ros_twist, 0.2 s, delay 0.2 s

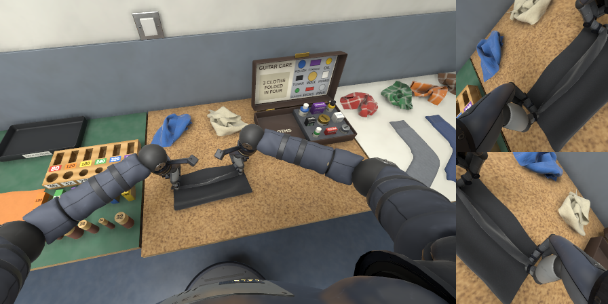R 489 -107 27, -36 -13 -93, 87 31 -38, 0, tips 16 40 123, 17 55 124, 7 45 63, -10 43 56, -22 42 51. L 462 129 28, -37 4 -93, -92 11 37, 0, tips 16 -40 123, 17 -55 124, 6 -45 63, -10 -43 56, -22 -42 51. Base. Head -8 55. Camera 122 -10 691, 57 -8 -82, -14 -99 0

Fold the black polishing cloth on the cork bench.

right_twist: {linear: {x: 0.002, y: 0.000, z: -0.001}, angular: {x: 0.00, y: 0.00, z: 0.00}}
right_gripper: {position: 0.000}
right_thumb: {thumb_x: 0.001, thumb_y: -0.006, thumb_z: 0.006}
right_index: {index_x: 0.001, index_y: 0.003, index_z: 0.006}
right_middle: {middle_x: 0.000, middle_y: 0.000, middle_z: 0.000}
right_ring: {ring_x: 0.000, ring_y: 0.000, ring_z: 0.000}
right_little: {little_x: 0.000, little_y: 0.000, little_z: 0.000}
left_twist: {linear: {x: 0.000, y: 0.000, z: 0.000}, angular: {x: 0.00, y: 0.00, z: 0.00}}
left_gripper: {position: 0.000}
left_thumb: {thumb_x: -0.001, thumb_y: 0.007, thumb_z: 0.007}
left_index: {index_x: 0.000, index_y: -0.002, index_z: 0.009}
left_middle: {middle_x: 0.000, middle_y: 0.000, middle_z: 0.000}
left_ring: {ring_x: 0.000, ring_y: 0.000, ring_z: 0.000}
left_little: {little_x: 0.000, little_y: 0.000, little_z: 0.000}
cmd_vel: {linear: {x: 0.000, y: 0.000}, angular: {z: 0.00}}
head: {pan: 0.00, tilt: 0.00}
